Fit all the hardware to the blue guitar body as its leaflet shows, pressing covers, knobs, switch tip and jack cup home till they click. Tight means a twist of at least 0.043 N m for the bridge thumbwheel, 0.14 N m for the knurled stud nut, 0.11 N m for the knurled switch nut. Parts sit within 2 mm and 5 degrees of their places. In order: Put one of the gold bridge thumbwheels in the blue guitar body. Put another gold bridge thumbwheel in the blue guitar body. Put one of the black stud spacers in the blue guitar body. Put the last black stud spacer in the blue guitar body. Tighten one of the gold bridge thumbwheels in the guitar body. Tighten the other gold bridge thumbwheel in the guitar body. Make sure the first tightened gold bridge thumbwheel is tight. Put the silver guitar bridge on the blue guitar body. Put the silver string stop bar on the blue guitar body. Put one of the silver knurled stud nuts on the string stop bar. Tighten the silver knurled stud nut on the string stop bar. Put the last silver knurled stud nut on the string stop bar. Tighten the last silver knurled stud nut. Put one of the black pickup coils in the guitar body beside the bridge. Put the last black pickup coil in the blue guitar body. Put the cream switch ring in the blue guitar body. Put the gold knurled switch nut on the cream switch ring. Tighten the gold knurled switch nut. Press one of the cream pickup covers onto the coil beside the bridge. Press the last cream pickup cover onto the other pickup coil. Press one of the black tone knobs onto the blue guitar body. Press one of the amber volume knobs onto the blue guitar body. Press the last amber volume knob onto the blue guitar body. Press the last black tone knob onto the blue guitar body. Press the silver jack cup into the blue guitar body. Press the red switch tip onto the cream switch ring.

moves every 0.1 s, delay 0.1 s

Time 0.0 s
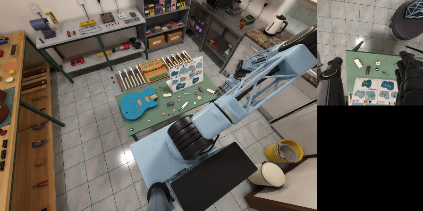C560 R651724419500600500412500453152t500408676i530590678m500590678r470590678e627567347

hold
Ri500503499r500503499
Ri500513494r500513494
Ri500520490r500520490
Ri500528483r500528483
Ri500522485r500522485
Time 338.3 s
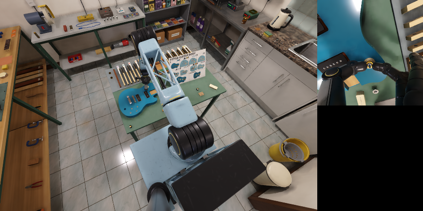C560 R470764461500600505502495600011t500480658i530610668m500515660r470610668e484595400

Rt500507497i500495503m500489495r500494503
R500500500500504500500t500507496i500494503m500489494r500495503
R500501500500512500500t500508496i500494503m500488494r500495503
R501501500500518500500i500493503m500487493r500495503
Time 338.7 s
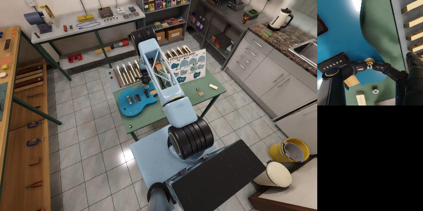C560 R470764461500600505506495600011t500480658i530603672m500515660r470603672e482595399

R501501500500520500500i500494503r500495503
R501501500500520500500
R501501500500520500500
R500501500500519500500i500498501r500498500
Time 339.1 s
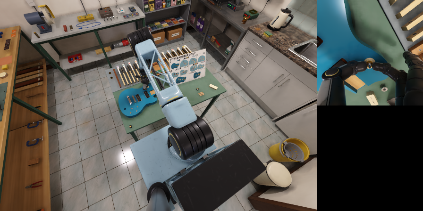C560 R470764461501600505533495594011t500481658i530597675m500515660r470598675e478596398

R500501500500519500500
R501500500500520500500
R501500500500520500500i500499501r500499501
R501501500500520500500
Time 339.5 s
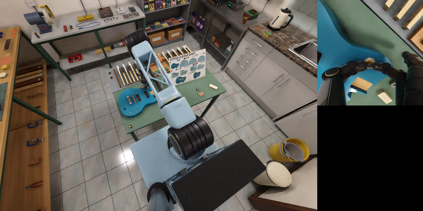C560 R470764461502600504558495582011t500480658i530596676m500515660r470596675e474597396

R500501500500520500500
R500501499500519499500
R500501499500519499500
R500500500500519500500
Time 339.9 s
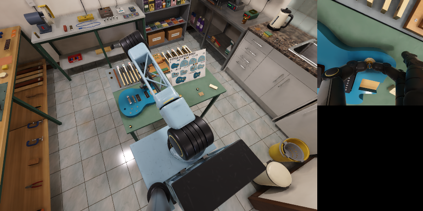C560 R470764461504600503578495563011t500481658i530595676m500515660r470595676e469599393

R500500500500520500500
R500501500500520500500
R500501499500520500500
R500500499500515500500
